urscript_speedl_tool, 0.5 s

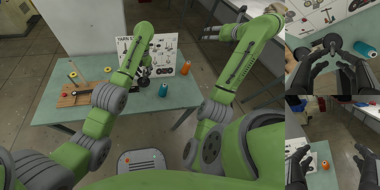R 394 317 572, 7 53 84, 100 1 -9, 116, tips 18 -66 147, 18 66 147, -18 66 146, -18 -66 147. L 1 503 468, -1 100 0, 95 1 -30, 20, tips 19 18 147, 18 -18 147, -18 -18 146, -18 18 146. Base. Camera 664, 0 85 53, 100 0 0

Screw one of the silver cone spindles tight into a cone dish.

speedl(in_tool([0.000, 0.000, 0.000, 0.00, 0.00, 0.00]), a=5) # right
rq_move(19) # right
set_thumb([0.000, 0.000, 0.000]) # right
set_index([0.000, 0.000, 0.000]) # right
set_middle([0.000, 0.000, 0.000]) # right
set_ring([0.000, 0.000, 0.000]) # right
speedl(in_tool([0.001, 0.000, 0.000, 0.00, 0.00, 0.00]), a=5) # left
rq_move(248) # left
set_thumb([0.000, -0.013, -0.001]) # left
set_index([0.000, 0.019, 0.001]) # left
set_middle([0.000, 0.017, 0.000]) # left
set_ring([0.000, -0.017, 0.000]) # left
set_base([0.000, 0.000, 0.000])
